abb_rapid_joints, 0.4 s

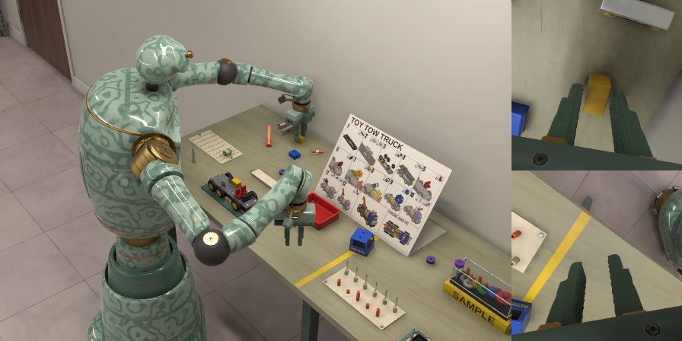R joints 60 65 -43 111 126 -132 7, 452 -365 154, 1 0 -100, -98 18 -1, 24. L joints 83 37 -84 51 110 -94 -12, 619 362 31, 0 0 -100, 82 58 0, 28. Torso joints 277. Base. Camera 149 -1742 1410, 11 80 -58, 99 -14 0
T_ROB_R: MoveAbsJ [60.3,64.6,-43.2,111.1,126.1,-131.8,6.6], vmax, fine, tool0;
T_ROB_R: g_MoveTo 23.8;
T_ROB_L: MoveAbsJ [83.4,36.6,-84.4,51.1,110.5,-93.9,-12.1], vmax, fine, tool0;
T_ROB_L: g_MoveTo 28.0;
Set_torso [277.2];
Set_base [0.0,0.0,0.0];

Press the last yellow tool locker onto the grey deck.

T_ROB_L: MoveAbsJ [82.6,36.1,-84.2,50.1,109.8,-92.8,-13.0], vmax, fine, tool0;
Set_base [0.0,-0.1,0.0];
